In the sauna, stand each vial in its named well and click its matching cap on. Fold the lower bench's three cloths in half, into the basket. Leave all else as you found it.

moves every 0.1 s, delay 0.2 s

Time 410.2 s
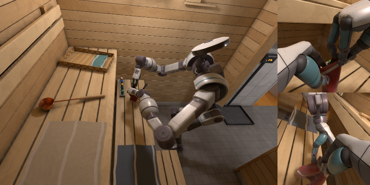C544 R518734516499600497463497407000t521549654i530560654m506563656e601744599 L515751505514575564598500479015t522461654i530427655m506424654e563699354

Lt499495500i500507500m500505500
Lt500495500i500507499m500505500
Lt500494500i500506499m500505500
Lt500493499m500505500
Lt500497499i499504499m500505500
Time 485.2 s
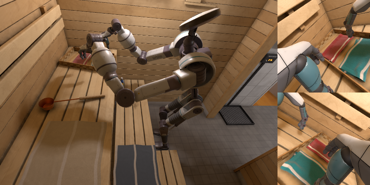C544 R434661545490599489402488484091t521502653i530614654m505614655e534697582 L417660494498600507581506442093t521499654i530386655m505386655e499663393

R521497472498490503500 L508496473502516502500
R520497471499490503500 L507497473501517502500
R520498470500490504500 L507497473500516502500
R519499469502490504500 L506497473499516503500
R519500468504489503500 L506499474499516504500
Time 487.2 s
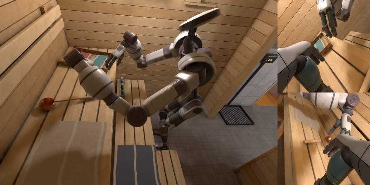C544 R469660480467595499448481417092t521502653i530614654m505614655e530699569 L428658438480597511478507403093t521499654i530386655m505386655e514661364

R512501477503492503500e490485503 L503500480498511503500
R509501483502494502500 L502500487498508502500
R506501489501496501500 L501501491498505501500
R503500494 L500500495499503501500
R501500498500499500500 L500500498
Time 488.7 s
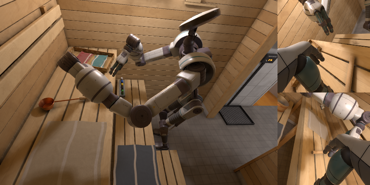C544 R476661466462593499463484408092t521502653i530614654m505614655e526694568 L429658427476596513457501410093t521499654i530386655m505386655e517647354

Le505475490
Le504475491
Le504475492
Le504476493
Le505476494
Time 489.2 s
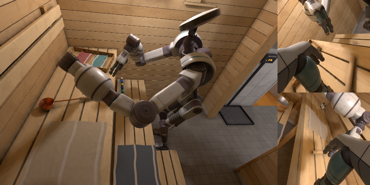C544 R476661466462593499463484408092t521502653i530614654m505614655e526694568 L429658427476596513457501410093t521499654i530386655m505386655e520634349

Le505475495
Le503476497
Le502478498
hold
hold
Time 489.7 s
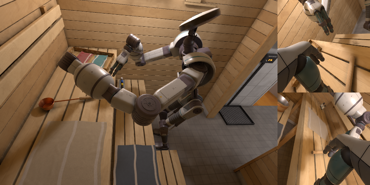C544 R476661466462593499463484408092t521502653i530614654m505614655e526694568 L429658427476596513457502410093t521499654i530386655m505386655e522622346

hold
hold
R502502496 L502501498500500499500
R504505490500500499500 L503502497e504497497
R508508483500501498500e496495496 L504503494
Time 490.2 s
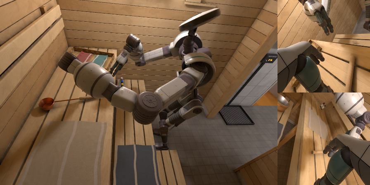C544 R476661466462593499463484408092t521502653i530614654m505614655e526694568 L429658427476596513457502410093t521499654i530386655m505386655e522621346

R510510477e493489500 L505503492
R512512474501501499500e491487499 L506505490
R513513473501501498500e490485498 L507505490499500499500
R513513472e489485497 L507505490
R512512473500501498500e488482498 L506505490
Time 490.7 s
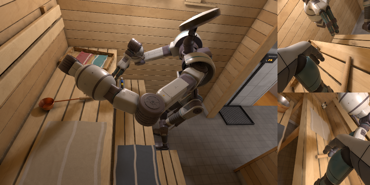C544 R481667455465594501461487409092t521502653i530614654m505614655e522690566 L432661423477597513457502410093t521499654i530386655m505386655e525621343

R513513474500500497500e491490491 L506506490500500499500
R511511476500500497500e495497485 L506504491
R509510480 L505504493
R507506486 L503503496
R503503494 L501501498
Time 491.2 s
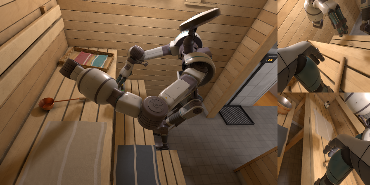C544 R487673442468595502460489409092t521502653i530614654m505614655e518685561 L435663418478597512457502410093t521499654i530386655m505386655e529622340

R501501499
hold
R500499500500501500500
hold
R500500499500500500500
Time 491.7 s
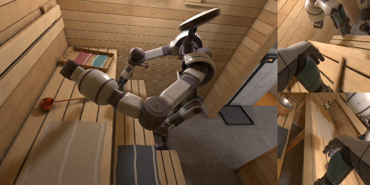C544 R488673440468595502459489409092t521502653i530614654m505614655e518686559 L435663418479597512457502410093t521499654i530386655m505386655e529622340

B500500501
B500500507
B499501519
B498502534
B497502548
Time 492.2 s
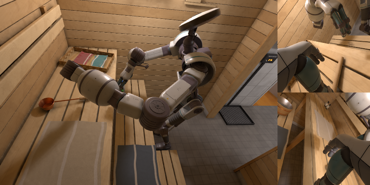C544 R488674438468595501461488409092t521502653i530614654m505614655e517686557 L436663414478597512459502409093t521499654i530386655m505386655e532622338

B497502560
B496503568
B496503574
B496503578
B496503579
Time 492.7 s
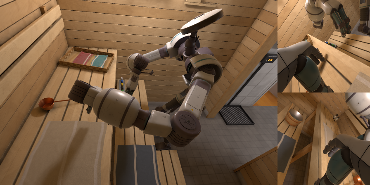C544 R503674407469595495481489402092t521502653i530614654m505614655e505686530 L457663373476597507479502402093t521499654i530386655m505386655e566622319

B496503576
B496503570
B496502562
B497502552
B498502539
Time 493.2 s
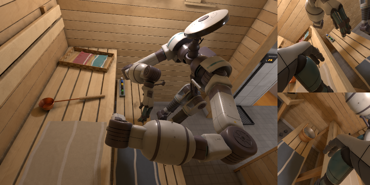C544 R529673375471595487507489401092t521502653i530614654m505614655e498686495 L493663331475597501505502400093t521499654i530386655m505386655e613622307

B499501525
B499500511
hold
hold
hold
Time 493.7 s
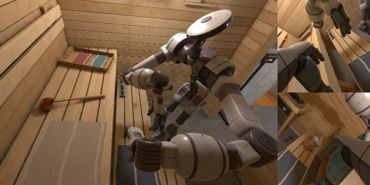C544 R538674367472595485515489402092t521502653i530614654m505614655e498686484 L507663320475597499514502401093t521499654i530386655m505386655e628622306

hold
hold
R504504497 L501505500
R508508495501500499500 L501511502
R514514491501501498500 L501520503500501499500
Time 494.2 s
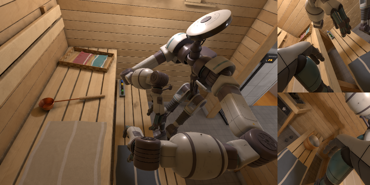C544 R538674367472595485515489402092t521502653i530614654m505614655e499686484 L506664320475597499514502401093t521499654i530386655m505386655e627622306

R518519487502501498500 L502526502
R524526484502501497500 L503535503500501499500e503510500
R528529482502501497500 L504541504e502511499
R528532482502502497500 L503543505500501499500e501512500
R526535484503502497500 L503545506501501499500e500515500
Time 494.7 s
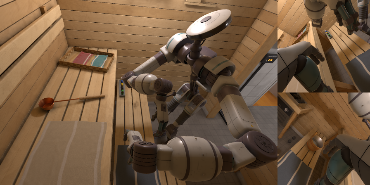C544 R549684361476596488513491401092t521502653i530614654m505614655e505692477 L507678322477597499512502401093t521499654i530386655m505386655e628627306

R522535485502501497500 L503543506501501499500e500514501
R520540488502500497500 L504547506500501498500e499516501
R516542491501500498500 L503546507e498515501
R513543493501500498500 L502546507500501499500e497515501
R510544493501501498500 L503546507e496517502
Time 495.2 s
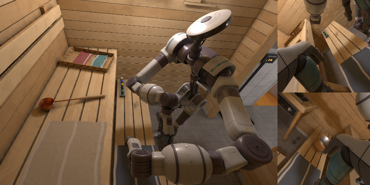C544 R560704353481598493511495401092t521502653i530614654m505614655e514701473 L509702325479598500511502401093t521499654i530386655m505386655e628635306

R511545493501501497500 L503547507500501499500e495516502
R511545493501500497500 L503546508500501499500e494516503
R511546494501500497500 L503549508500501498500e492518503
R509544494501500498500 L502546508e492518504
R509546494501501498500 L502548508500500499500e491518504
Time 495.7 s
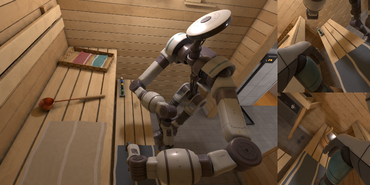C544 R565727350485599496510497401092t521502653i530614654m505614655e522710476 L511726329482598500509502400093t521499654i530386655m505386655e625643308

R508545494501501498500 L500546509500501499500
R509546494501501496500 L499547509500501498500
R506545494500500496500 L497546510500501498500
R505546494499500496500e513512507 L497546510500500497500e481520509
R505547494499501496500e513511506 L496547511500501497500e479520510
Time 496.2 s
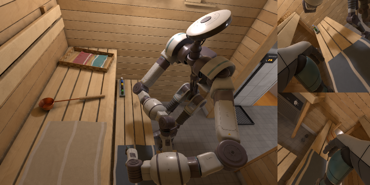C544 R570750346490599498508499400092t521502653i530614654m505614655e530718478 L511751333485599501508502400093t521499654i530386655m505386655e618654311

R505545494500501496500 L495544510500501498500e479521511
R504540495500501497500 L496540509500501498500e483520511
R503532496500500498500 L498532507e486516509
R502522497499500498500 L498522505500500499500
R502514499 L499514503
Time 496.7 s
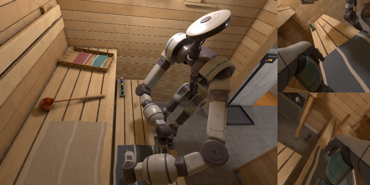C544 R572772343496600499507499400092t521502653i530614654m505614655e536723480 L509772338489599502506502400093t521499654i530386655m505386655e608664316

R502508500 L499507503
hold
hold
hold
R498504500 L498504499
R495508500 L496509499
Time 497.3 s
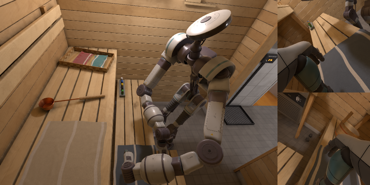C544 R573776343497600498507498400092t521502653i530614654m505614655e538724480 L509776339490599502507502400093t521499654i530386655m505386655e607667318

R493515500 L494515500500500499500
R491518499 L492518499
R491521499501500499500 L491520499499500499500
R491520500 L491521499499500499500
R491520500 L491520499e482511513
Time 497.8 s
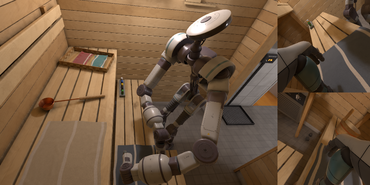C544 R570782343497600498507498400092t521502653i530614654m505614655e538724481 L506782338491600502507502400093t521499654i530386655m505386655e601672322

R490521500 L491520499e482511513
R491520499 L491520499499500499500
R492521500 L492522500
R492520500 L492521500
R493520500 L492520499
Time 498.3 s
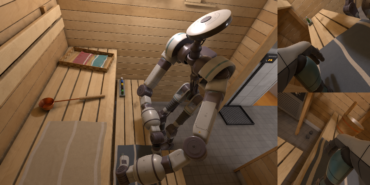C544 R565793343498600499507499400092t521502653i530614654m505614655e540725481 L502793338493600501506502400093t521499654i530386655m505386655e592679330

R495520501 L494521499500500499500
R497519500 L495519500
R498513500 L497513500
R499506500 L498507500
Re497498499
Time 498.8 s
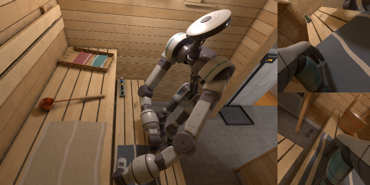C544 R562803343498600499507499400092t521502653i530614654m505614655e542726480 L498803338494600502506502400093t521499654i530386655m505386655e584686339

hold
L500501500
hold
Lt501499500
R500502500t501499500 L500502500
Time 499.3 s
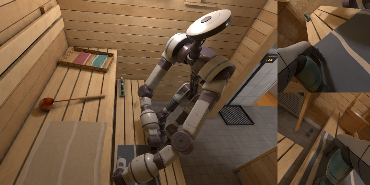C544 R562803343498600499507499400092t521502653i530614654m505615655e541725480 L498804338494600501506501400093t521499654i530386655m505386655e584686340

R500503500 Lt501499500
L500502500t501499500
Lt501499500
Lt501499500
Lt501499500
Rt501502500i500497500m501499499 Lt500498500i500501500m500501500
Rt500505500i500494500m500495499 L500502500t500495500i500504500m500505500
Ri500494500m500495500
Rt500506500i500494500m500495500 Lt500494500i500504500m500505500
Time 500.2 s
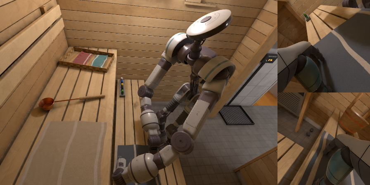C544 R562803342498600499507500400089t521502653i530611654m506613654e541725479 L498804337494600500506501400091t521498653i530387655m505387655e584687340

Rt500506500i500494500m500495500 Lt500494500i500504500m500505500
Rt500506500i500494500m500495500 Li500504500m500505500
Rt501507500i500494500m500495500 Lt501494501i500504500m500505500
Ri500494500m500495500 Lt501494501i500504500m500505500
Rt501507500i500495500m500495500 Lt501494500i500505500m500505500
